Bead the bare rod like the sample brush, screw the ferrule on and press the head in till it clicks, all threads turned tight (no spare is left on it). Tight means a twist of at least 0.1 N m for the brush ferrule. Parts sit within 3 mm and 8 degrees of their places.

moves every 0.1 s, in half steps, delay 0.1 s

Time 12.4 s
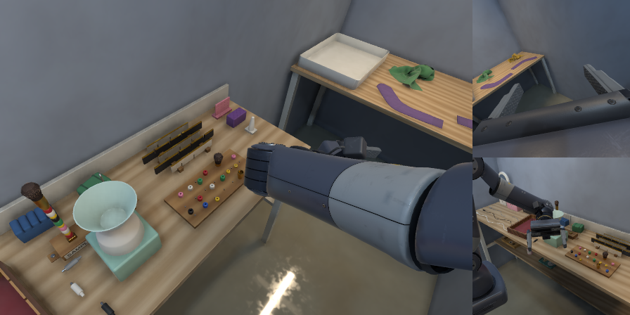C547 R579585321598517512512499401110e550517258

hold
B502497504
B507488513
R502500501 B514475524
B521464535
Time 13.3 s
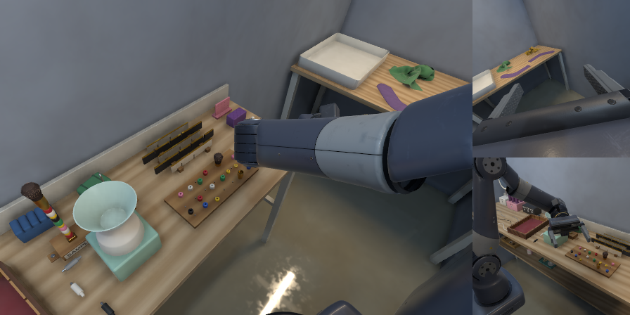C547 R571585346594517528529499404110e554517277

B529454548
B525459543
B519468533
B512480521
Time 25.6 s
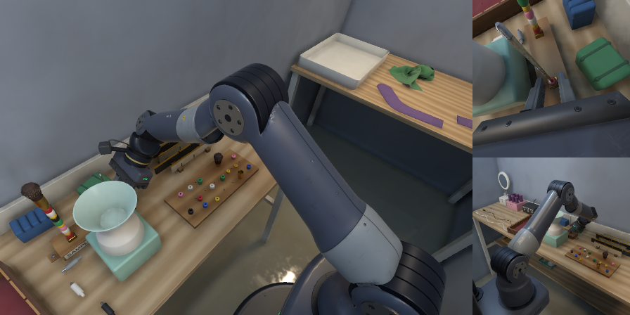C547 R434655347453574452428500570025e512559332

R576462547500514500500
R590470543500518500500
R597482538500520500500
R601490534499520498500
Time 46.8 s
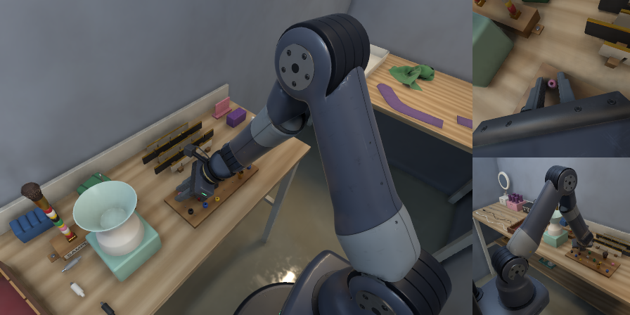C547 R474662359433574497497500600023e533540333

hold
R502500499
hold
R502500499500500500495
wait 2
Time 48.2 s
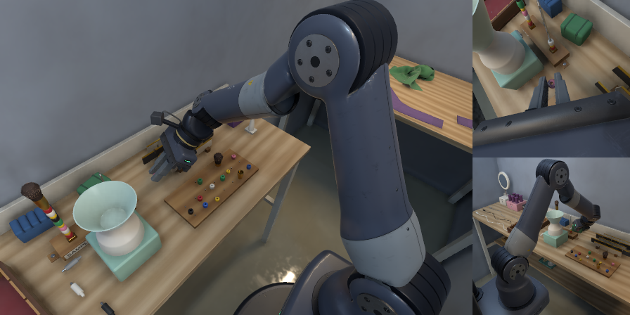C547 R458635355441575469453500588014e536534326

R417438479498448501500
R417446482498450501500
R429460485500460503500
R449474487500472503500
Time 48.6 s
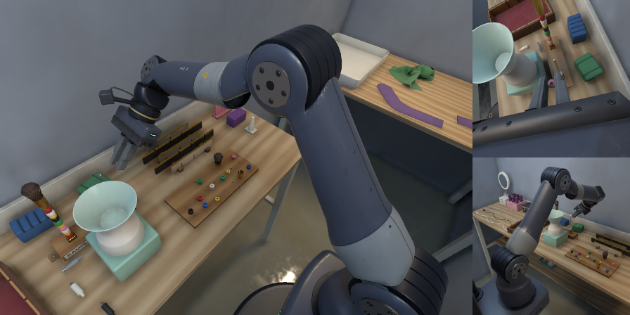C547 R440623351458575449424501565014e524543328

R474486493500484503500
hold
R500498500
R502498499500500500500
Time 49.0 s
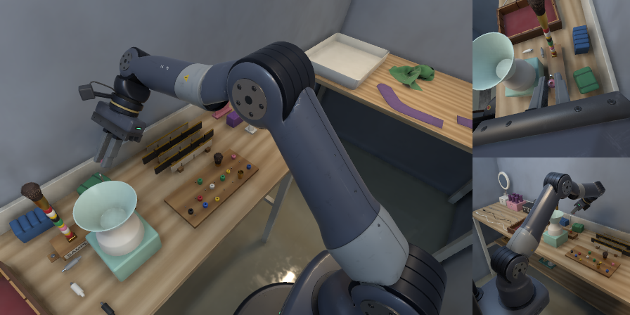C547 R435621350462574445418500557014e518549329

hold
R500498497
R492500483
R486504470
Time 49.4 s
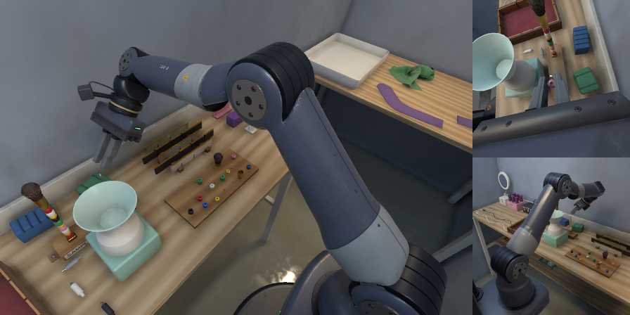C547 R435621349462574445418500557014e518549329

R490510477
R498514491
R502518499
R502520499
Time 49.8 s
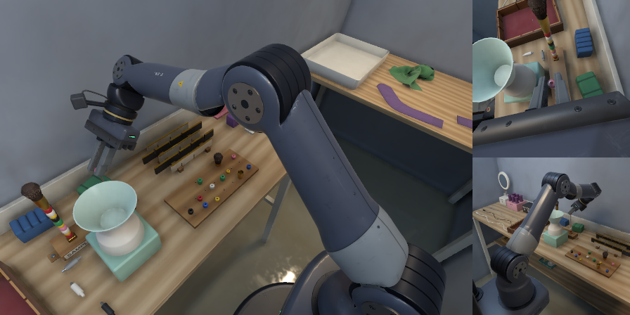C547 R432624346462575445418500557014e517549327

R502536499
R502558499
R503578500
R503584500
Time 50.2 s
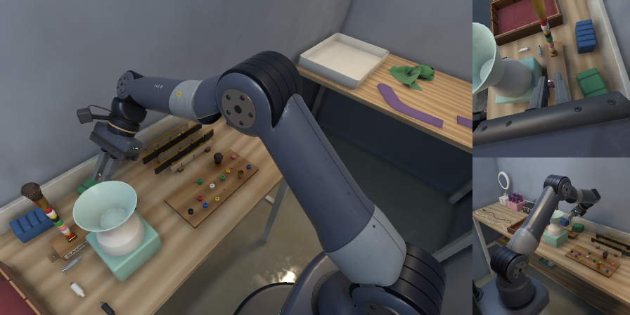C547 R432634345462574445418500557014e515553329

R503568500
R503548500500500500510
R503522500
hold
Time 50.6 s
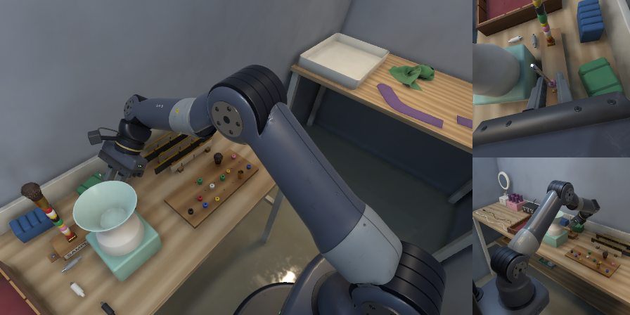C547 R433648345463574444417501556023e511559332

R502498499
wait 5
R503498500
hold
hold
hold
R515484516
R530470532500502500497
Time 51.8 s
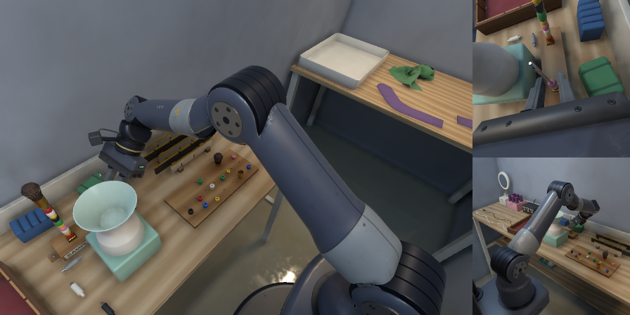C547 R433648345462574445418500557024e511560332

R553464535500512500500
R572470527500522500500
R585480524500530500500
R590492526502534499500
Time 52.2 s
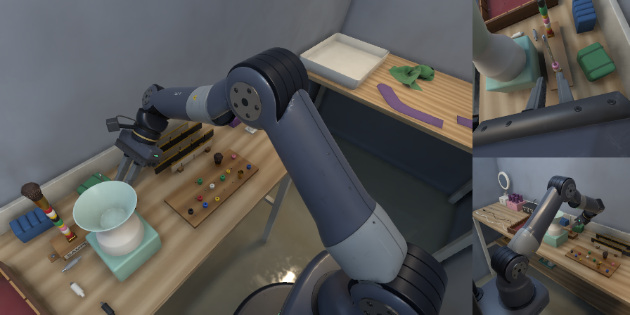C547 R443641352458574448423500564021e520551333

R592502529502534499500
R592506532500534500500
R590510536500534500500
R591512538500534497500
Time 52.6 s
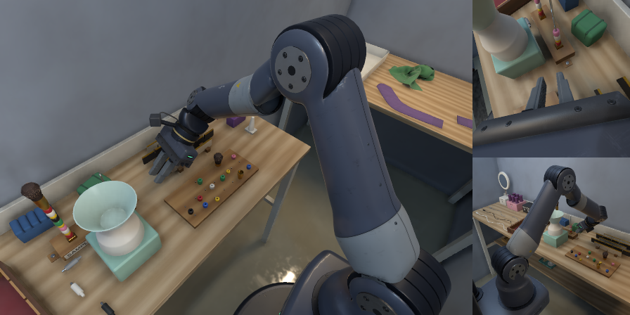C547 R463641358446574461442500581021e533539332

R590514536500534497500
R589516539500536500500
R589516539500534500500
R588516540502534499500
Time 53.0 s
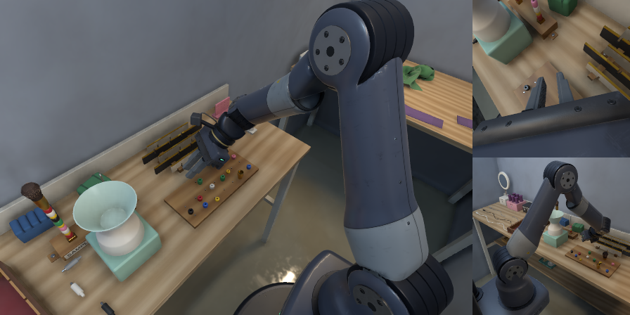C547 R483644366437575477466500594021e545534333

R588516540502534499500
R589516539499534498500
R589516539499534498500
R585514537502534499500
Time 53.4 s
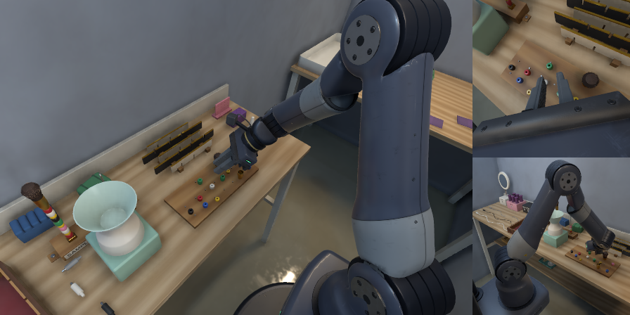C547 R502648375434575494492501600021e555532335

R569512529502526499500
R552508520502518499500
R526504510500510500500
R508500501
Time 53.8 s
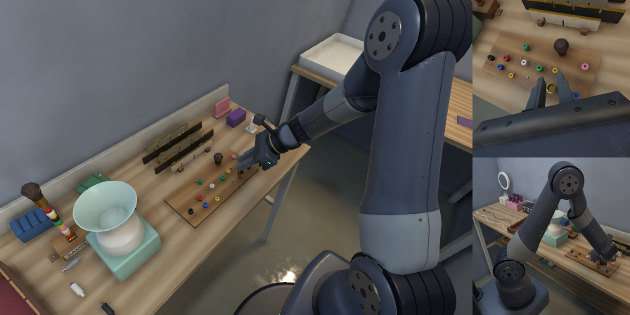C547 R518651382434575508512500599021e563532337

hold
hold
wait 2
R497498500
R497500500
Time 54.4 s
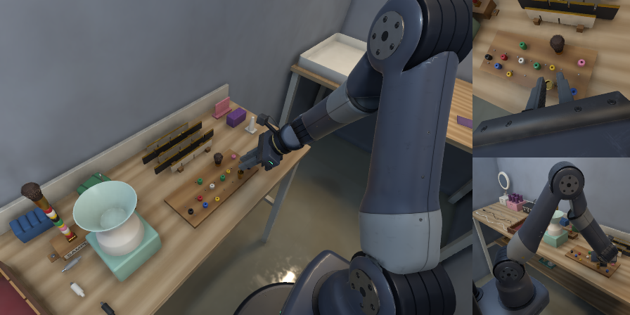C547 R519651382434575509513500599021e564532337

hold
hold
hold
R484506502
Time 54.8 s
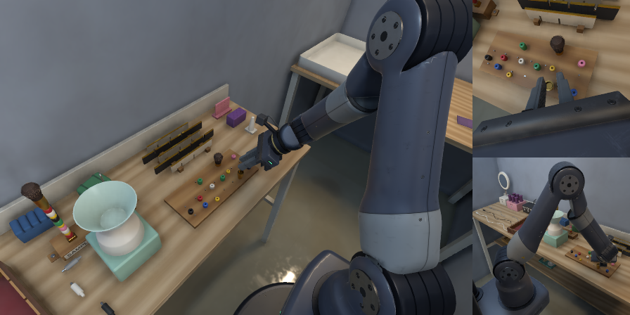C547 R519651382434575509513500599021e564532337

R465516505
R455526508
R455532508
R470534504
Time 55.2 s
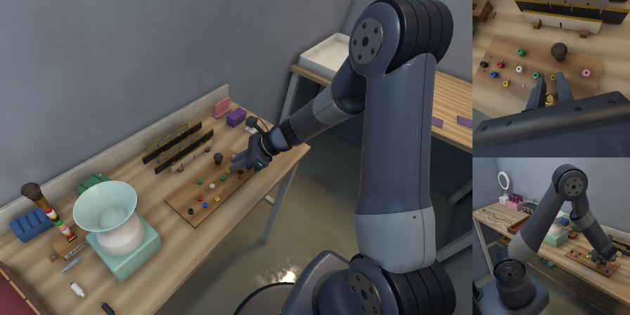C547 R511655383435575508513500599021e559535340

R486530501502502499500
R497520500
R500514500500500500488
hold
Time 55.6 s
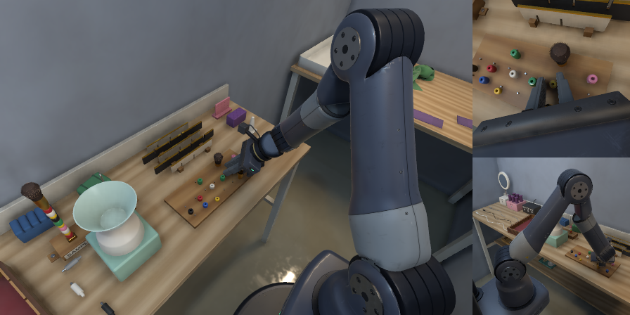C547 R508661384435575509514500599020e555539344

R502502499
R502502499500500500495
hold
hold
R502474496500498500500
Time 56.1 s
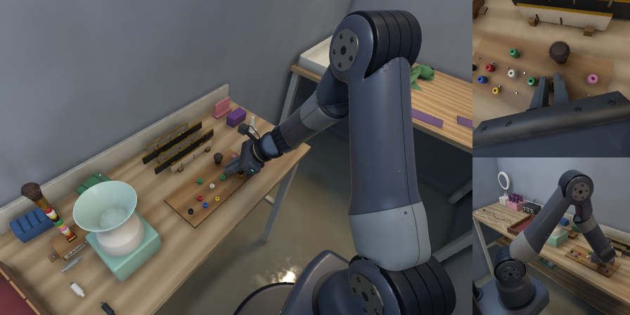C547 R508662384435575509513500599012e555540345

R498444488500494500500
R481428469500480500500
R457424452500468500500
R435430447500464500500
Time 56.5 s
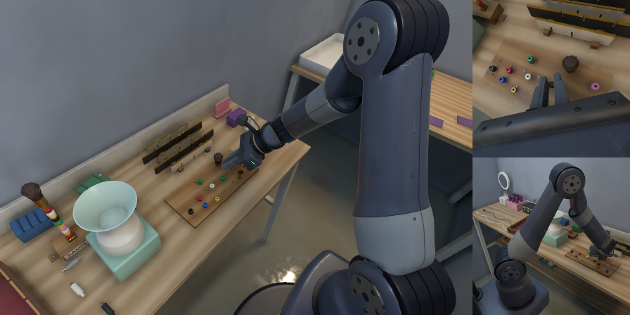C547 R505650380434575502503500600012e556534338

R422438447500462500500
R416448452500462500500
R413452454498462501500
R411456456498462501500
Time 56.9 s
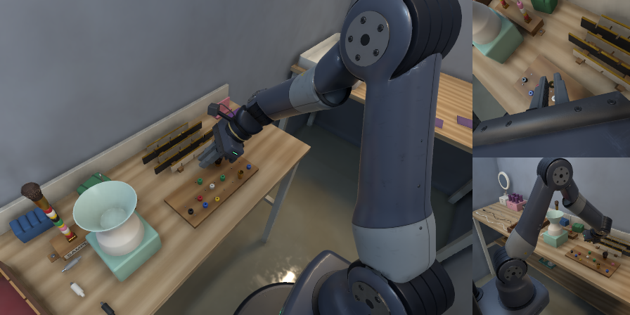C547 R487637369437576484475500597012e551529328

R410458457498462501500
R406460459498464501500
R404462459500462503500
R405466461501462502500
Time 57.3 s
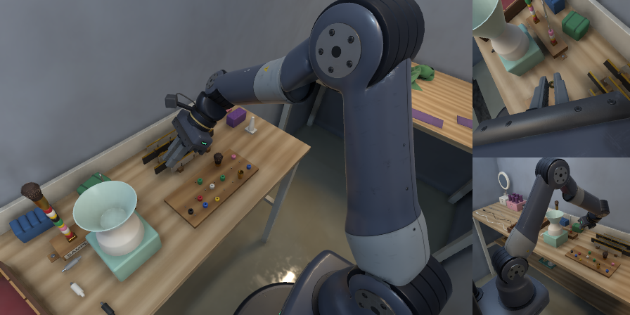C547 R467628360444576466448501586012e541531326

R405468463500464500500
R403472467498462501500
R406478472498464501500
R421484478500472503500
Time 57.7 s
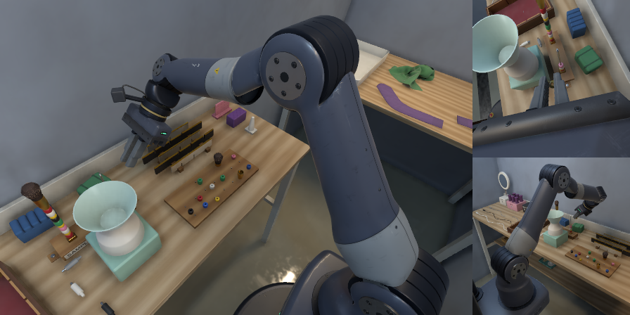C547 R445622353457576451426501567012e528539327

R445488485500480503500
R472492494500488503500
R493496498500496500500
R502498499
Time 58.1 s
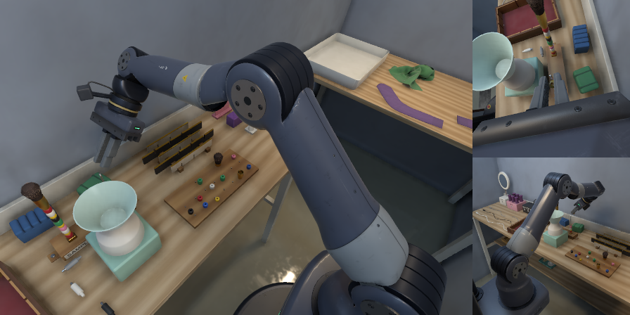C547 R435621350463575446418500557012e518549329

hold
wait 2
R504498502
hold
hold
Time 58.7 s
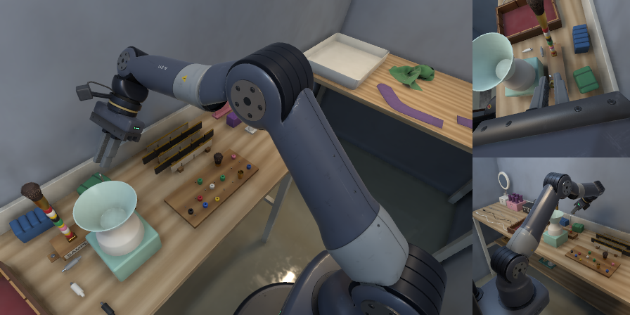C547 R435621350463575446418501557012e518550329

hold
R494500482
R488502469
R490508475
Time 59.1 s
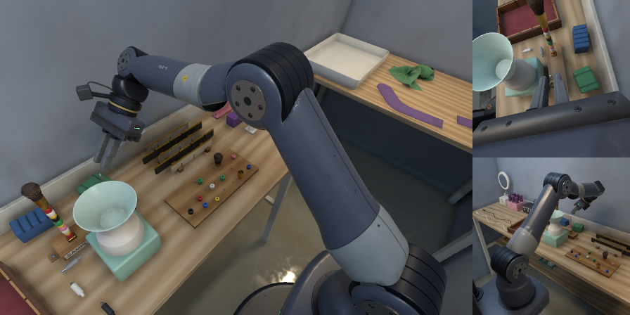C547 R435621350463575446418501557012e517549329

R496512488
R499516496
R502518499
R503530500
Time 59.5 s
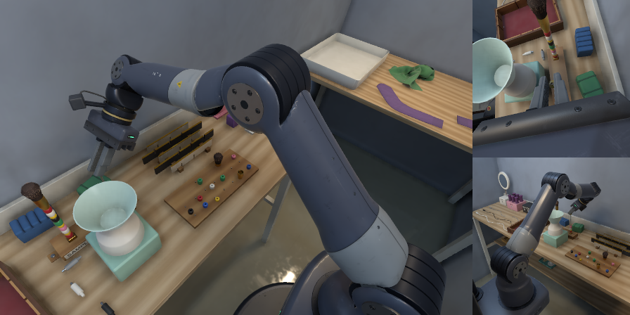C547 R432624345463575446418501557012e516549327

R503544500
R501564502
R501576502
R503564500
